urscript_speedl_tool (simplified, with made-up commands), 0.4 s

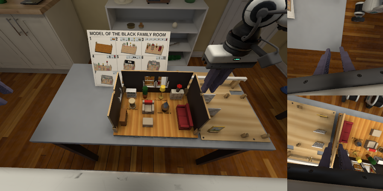R 240 348 283, 1 100 1, -100 1 -3, 20. L -401 277 200, 0 100 0, 20 0 -98, 30. Base. Head 2 54. Camera 564, 0 81 59, 100 0 0

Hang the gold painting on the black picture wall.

right: speedl(in_tool([0.054, -0.040, -0.004, -0.01, 0.00, -1.13]), a=5)
right: rq_move(136)
left: speedl(in_tool([0.000, 0.000, 0.000, 0.00, 0.00, 0.00]), a=5)
left: rq_move(195)
set_base([0.000, 0.000, 0.000])
set_head([0.00, 0.00])
